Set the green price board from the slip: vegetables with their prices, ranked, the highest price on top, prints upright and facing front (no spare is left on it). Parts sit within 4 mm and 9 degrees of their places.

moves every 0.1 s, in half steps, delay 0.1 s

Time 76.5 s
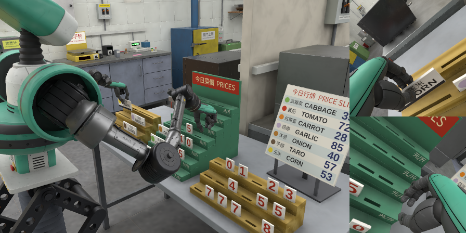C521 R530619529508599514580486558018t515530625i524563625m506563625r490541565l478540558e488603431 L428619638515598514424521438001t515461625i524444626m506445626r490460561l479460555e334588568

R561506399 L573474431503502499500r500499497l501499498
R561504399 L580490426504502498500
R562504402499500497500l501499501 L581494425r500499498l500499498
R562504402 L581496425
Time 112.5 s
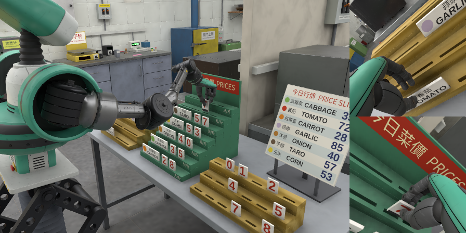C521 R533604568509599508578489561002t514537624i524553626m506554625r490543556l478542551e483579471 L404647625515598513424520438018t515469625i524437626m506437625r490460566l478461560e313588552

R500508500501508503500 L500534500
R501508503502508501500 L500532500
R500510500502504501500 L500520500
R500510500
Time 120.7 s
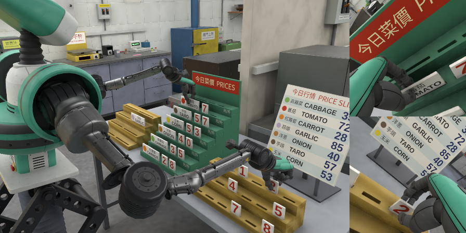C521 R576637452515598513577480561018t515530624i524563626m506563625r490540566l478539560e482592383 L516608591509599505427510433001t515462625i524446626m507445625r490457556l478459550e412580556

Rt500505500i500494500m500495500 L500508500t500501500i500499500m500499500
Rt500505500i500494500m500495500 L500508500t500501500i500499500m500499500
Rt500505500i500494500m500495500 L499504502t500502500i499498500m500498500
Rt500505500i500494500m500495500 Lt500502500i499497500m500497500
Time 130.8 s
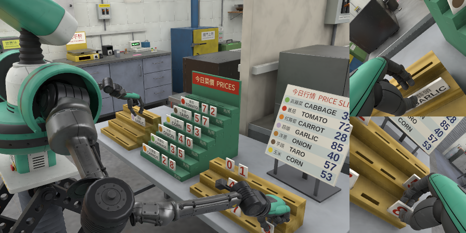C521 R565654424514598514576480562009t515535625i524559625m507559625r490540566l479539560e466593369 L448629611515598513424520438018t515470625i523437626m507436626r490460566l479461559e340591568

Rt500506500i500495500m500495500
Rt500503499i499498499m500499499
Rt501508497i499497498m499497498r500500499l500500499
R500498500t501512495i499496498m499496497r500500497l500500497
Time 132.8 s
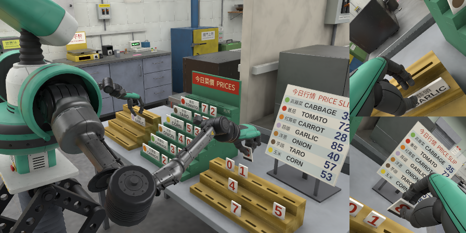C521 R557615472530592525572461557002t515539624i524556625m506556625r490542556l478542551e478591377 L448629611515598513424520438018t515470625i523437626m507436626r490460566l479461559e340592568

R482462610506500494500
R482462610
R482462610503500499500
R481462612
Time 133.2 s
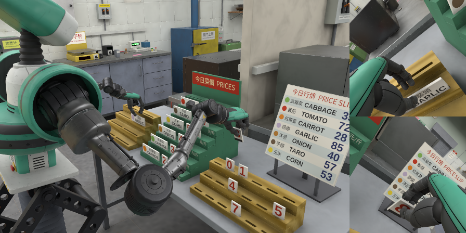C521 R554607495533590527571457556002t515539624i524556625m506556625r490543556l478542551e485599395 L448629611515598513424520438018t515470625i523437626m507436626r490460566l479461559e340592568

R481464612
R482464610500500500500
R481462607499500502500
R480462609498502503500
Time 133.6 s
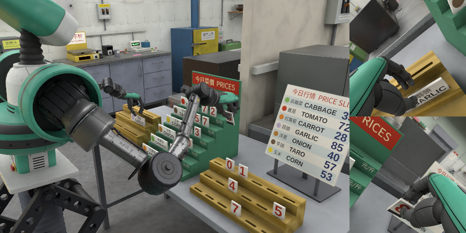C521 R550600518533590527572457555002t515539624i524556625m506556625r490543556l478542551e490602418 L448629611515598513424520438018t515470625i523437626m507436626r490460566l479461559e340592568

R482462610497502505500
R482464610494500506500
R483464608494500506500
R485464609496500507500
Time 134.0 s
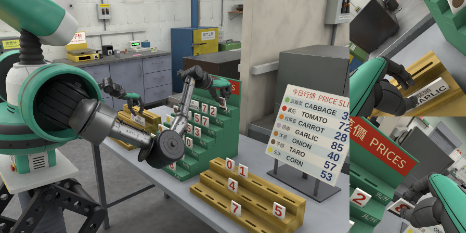C521 R546592541529592524573462556002t515539624i524556625m506556625r490543556l478542551e491595442 L448629611515598513424520438018t515470625i523437626m507436626r490460566l479461559e340592568

R484464611495502509500
R485472609495502509500
R485500598493500508500
R488534581496500507500e467438564
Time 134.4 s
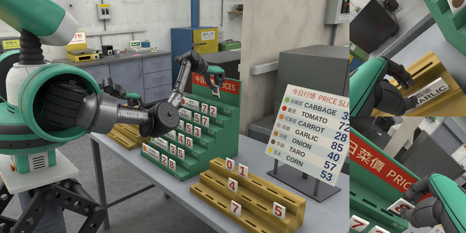C521 R542585563524595520576469557002t515539624i524556625m506556625r490543556l478542551e487581465 L448629611515598513424520438018t515470625i523437626m507436626r490460566l479461559e340592568

R494552550e482468531
R501552519e495500509
R502538501502500501500
hold
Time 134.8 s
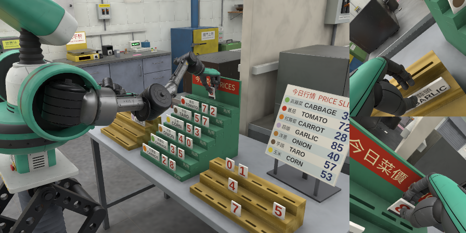C521 R540593575522596517577472558002t515539624i524556625m506556625r490543556l478542551e482573474 L448629612515598513424520438018t515470625i523437626m507436626r490460566l479461559e340592568

hold
R500500500
hold
hold
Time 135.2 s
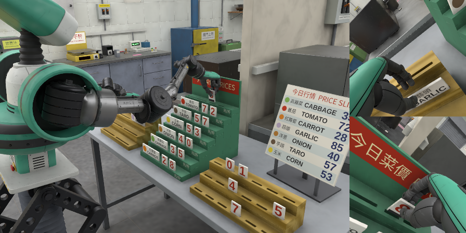C521 R540595575521596518577472558002t515539624i524556625m506556625r490543556l478542551e482574474 L448629611515598513424520438018t515470625i523437626m507436626r490460566l479461559e340592568

R503506499502500501500 L500514500499502502500
R503512499 L499528502
R503514499501500503500 L500536500
R500512500502500501500 L500532500
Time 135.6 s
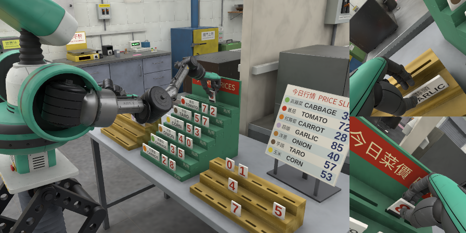C521 R541597575521596518577472557002t515539624i524556625m506556625r490543556l478542551e482574473 L448632612515598513423519439018t515470625i523437626m507436626r490460566l479461559e340592568

R500510500504500498500 L500520500
R500512500504500493500
hold
hold
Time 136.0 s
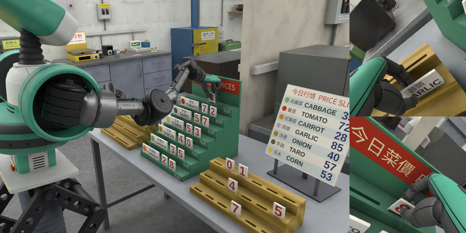C521 R541599575522595520577470557002t515539624i524556625m506556625r490543556l478542551e483576472 L448636612515598513423519439018t515470625i523437626m507436626r490460566l479461559e341594567

hold
R502506501507500492500t501506498i499497499m500497499 Lt500494500i500506500m500506500
R503512502510500487500t501500500i500499500m500499500
R504514500508500491500t500499500i500501500m500501500 Lt500494500i500506500m500506500
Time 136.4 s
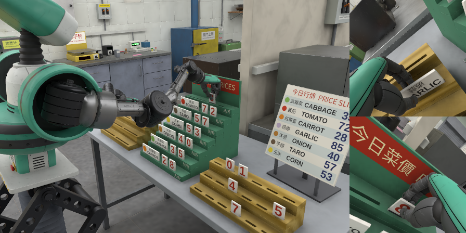C521 R541600576525594522576467556002t515539624i524556625m506556625r490543556l478542551e483578472 L448636612515598513423519439015t515468625i523438626m507438626r490460566l479461559e341594567

Rt500499500i500502500m500502500 Lt500494500i500506500m500506500
Rt500498500i500502500m500502500 Lt500494500i500506500m500506500
Rt500498500i500503500m500503500 Lt500499499i500503499m500504499
R500500500t500494500i500505500m500505500r500500503l501498502 Lt500493497i499503498m499502498
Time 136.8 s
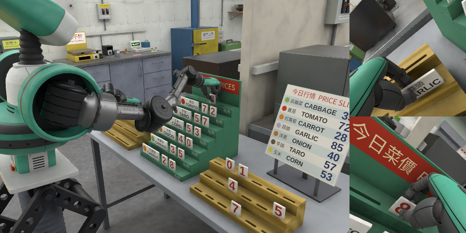C521 R541601576528592525574462555007t515537625i524558626m506559626r490543556l478542551e483581470 L448636612515598513423519439003t515463626i524445627m507445626r490460566l479461559e341594567

R500494500t500497500i500501500m500501500r500499504l501498503 L500498500t501488496i499504498m499503498r500500498l500500498
R500476500t500496500i500503500m500502500r500498507l500498506 L500480500t501485495i499506498m499504498r500500497
R500458493 L500458500r500500497l501500497
R508452463496500502500r500500503 L500434500m500506497r500500497
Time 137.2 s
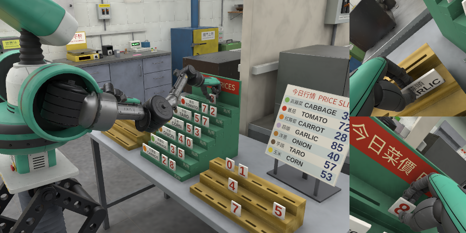C521 R542600576528592525574462555014t515532625i524561626m506562626r490541560l479539555e483580470 L448635612515598512423519439002t515462625i524445626m506445626r490460564l479461558e341593567

R518462429494500506500r500500502l501500502 L500416500r500500497l501500498
R525486406492500509500r500500502 L504398498r500500497l500500498
R527514395491500511500r500500502l501500502e537532420 L512390495501500498500
R527530391491500511500l500500501 L536396491502500497500r500499497l500500498
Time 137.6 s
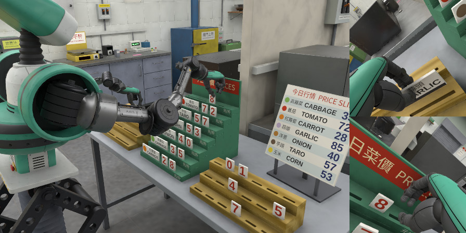C521 R544593564525594522575466556018t515531625i524563625m506563626r490541564l479539559e488582462 L449619612515598513424519439001t515462625i524445626m507445626r490460561l479460555e341589570

R526534392491498511500 L559410486505500496500
R528534393492498509500 L583432481507500495500r500499498l500499498
R529534392492500509500 L598452479508500493500
R527534391492500509500 L607466475508502493500r499499498
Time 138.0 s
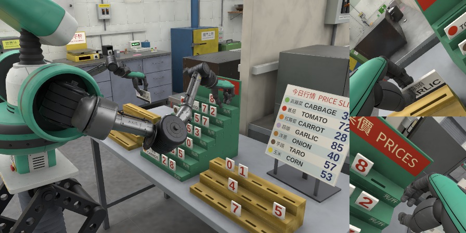C521 R550599542519597517577474559018t515531625i524563625m506563626r490541566l478539560e494589445 L460600610518597516424524439001t515462625i524445626m507445626r490459558l479460553e354589573

R526534392493498508500 L609468476508500493500
R525534394494498506500 L609470476506500497500i498507497r500499499l500499499
R525532394496500507500 L609470476506500497500
R526532392496500507500 L609470476
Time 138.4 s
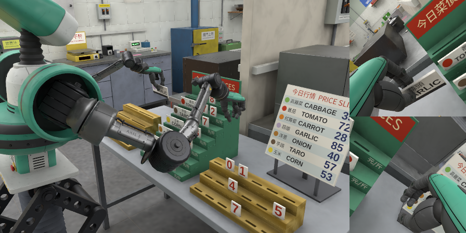C521 R555606520514598513578481560018t515531625i524563625m506563626r490541566l478539560e495594427 L482594605521596520425529441001t515462625i524446626m507445626r490458556l478459552e376589572

R526532392495500504500e492496410 L608472477503500499500
R524532391496500502500 L608472477502500501500
R524532391 L608476477501500503500
R523534393499498502500 L604496477501500503500
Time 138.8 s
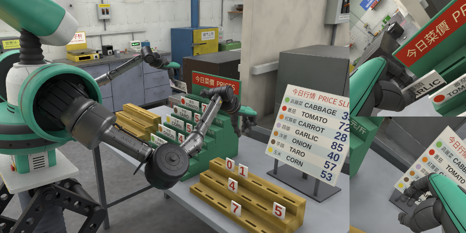C521 R560613497511599510578485561018t515531625i524563625m506563626r490541566l478539560e494594408 L505588601520595522424529442001t515462625i524446625m507445625r490458556l478459551e398582566

R525532394 L593516480501500503500
R526532392 L560538489
R524532391500500500500 L527546497500500500500
R521532392501500498500 L505538503
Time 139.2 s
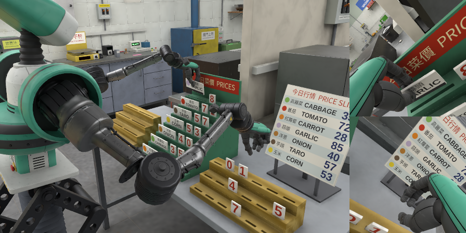C521 R566620475510599510578485561018t515531625i524563625m506563626r490541566l478539560e489591391 L523589596518596522423527442001t515462625i524446625m507445625r490458556l478459551e415572556

R520530394502500497500
R523532393502500497500
R526534392502500497500
R524538396502500497500
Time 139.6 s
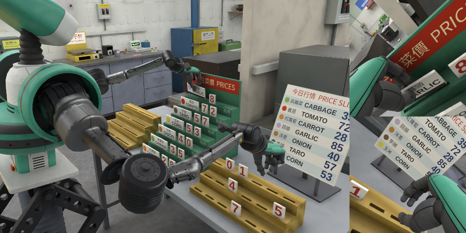C521 R571627453512599512577483561018t515531625i524563625m506563626r490541566l478539560e483584377 L524594597518596522424527442001t515462625i524446625m507445625r490458556l478459551e415574555

R520542405 L500500500
R514546432501500498500
R507544460
R502528485
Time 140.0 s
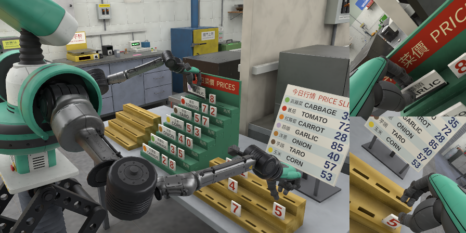C521 R575635435514598514577481561018t515531625i524563625m506563626r490541566l478539560e478584372 L524594597518596522424527442001t515462625i524446625m507445625r490458556l478459551e415574555

R500510496498500499500
hold
hold
R500514500 L500504500500496500500t502487496i499506498r499499499
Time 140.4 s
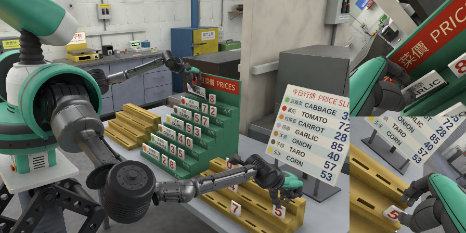C521 R576639433515598513576480561018t515531625i524563625m506563626r490541566l478539560e477586373 L524594597518596522424527442001t515462625i524446625m507445625r490458556l478459551e415574555

R500528500 L503510499501492498500
R500536500 L503514499
R500532500 L502514501500498500500
R498520499 L501512498
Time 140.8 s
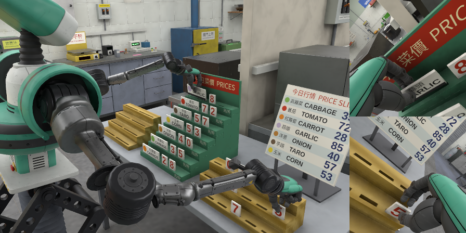C521 R576643433515598513576480561018t515531625i524563625m506563626r490541566l478539560e477588374 L524596597518596523426528439001t515462625i524445626m507445625r490457556l478458551e416575554

L502510497
L500510500497500494500
R499500502 L497510505495500488500
L496506507496500491500
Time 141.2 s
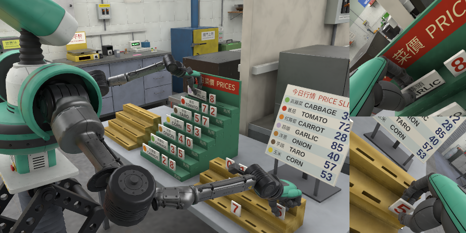C521 R576646432515598513576480561018t515531625i524563625m506563626r490541566l478539560e477589375 L525598597519596522426528439001t515462625i524446626m507445625r490457556l478458551e415576554

hold
hold
hold
Rt500506500i499495500m500495500 L502504501507500492500t501493498i499503499m500503499e489510507
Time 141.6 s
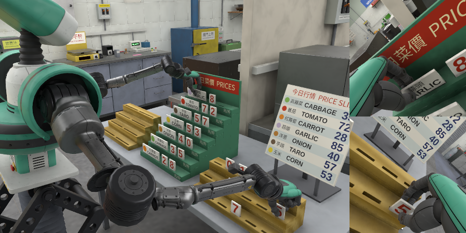C521 R576646433515598513576480561018t515531625i524563625m506563626r490541566l478539560e477589375 L524599597523595520427530438001t515462625i524446626m507445625r490457556l478458551e414578555

L502510504513500486500t501500500i500501500m500501500
Rt500506500i500494500m500494500 L502510504509500489500t500501500i500499500m500499500
Rt500506500i500494500m500494500 L502506501t500501500i500499500m500499500
Rt500505500i500494500m500494500 Lt500501499i500498499m500498499
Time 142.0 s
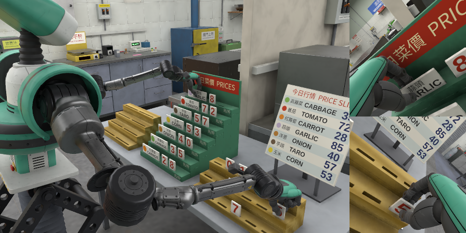C521 R575646433515598513576480561007t515536625i524558626m506558626r490541566l478539560e477589375 L525600598528592526429538440004t516464625i524444626m507444626r490457556l478458551e411581556

Rt500501499i500494499m500499499 Lt500502499i500497499m500497499
Rt501506498i499498499m500498498 L500500500t500506500i500494500m500494500r500501504l500501502
R500498500t501511496i499497498m500496497r500500498l500501498 L500494500t500503500i500497500m500497500
R500482500t502515495i499496498m500494498r500500497l501500497 L500478500t500504500i500496500m500496500l501502505
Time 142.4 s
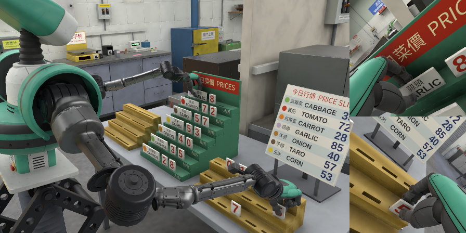C521 R576646433515598513576480561003t515536625i524554626m506555625r490541566l478539560e477589375 L525601598529592525430538440011t515467624i524441625m507440625r490458556l478459552e411581556

R500460500l501501497 L495460501t500502500m499497500r500501505l501501504
R501436503i499494498r500500497l501501497 L469454514t500501500r500501505l500500502
R498422511m499494497r500500497 L439456529m499497500r500501505l500500502
R493412533501498498500l500500498 L411466541m500499500r500500502
